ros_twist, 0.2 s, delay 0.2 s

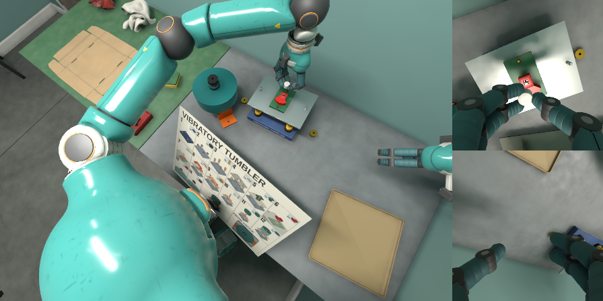R 626 -247 194, 7 37 -93, -75 63 19, 53, tips 0 -36 145, 12 35 147, -12 34 146. L 601 98 193, 0 0 -100, -13 -99 0, 8, tips 0 13 145, 12 -12 146, -12 -12 146. Base. Camera 239 -116 728, 14 31 -94, 75 -65 -10

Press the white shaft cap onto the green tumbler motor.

right_twist: {linear: {x: -0.007, y: 0.085, z: -0.013}, angular: {x: 0.58, y: 0.54, z: -1.04}}
right_gripper: {position: 0.053}
right_thumb: {thumb_x: 0.000, thumb_y: 0.000, thumb_z: 0.000}
right_index: {index_x: 0.000, index_y: 0.000, index_z: 0.000}
right_middle: {middle_x: 0.000, middle_y: 0.000, middle_z: 0.000}
left_twist: {linear: {x: 0.000, y: 0.000, z: -0.013}, angular: {x: 0.00, y: 0.00, z: 0.00}}
left_gripper: {position: 0.000}
left_thumb: {thumb_x: 0.000, thumb_y: 0.000, thumb_z: 0.000}
left_index: {index_x: 0.000, index_y: 0.000, index_z: 0.000}
left_middle: {middle_x: 0.000, middle_y: 0.000, middle_z: 0.000}
cmd_vel: {linear: {x: 0.000, y: 0.000}, angular: {z: 0.00}}
